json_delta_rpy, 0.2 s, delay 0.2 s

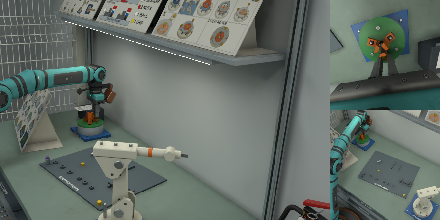R 881 -33 102, 0 0 -100, 33 95 0, 15. Base. Camera -455 -1405 797, 78 54 -33, 58 -81 4

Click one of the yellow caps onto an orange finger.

{"arm": {"position": {"x": 0.1, "y": 0.2, "z": -0.9}, "grip": 0.00}}
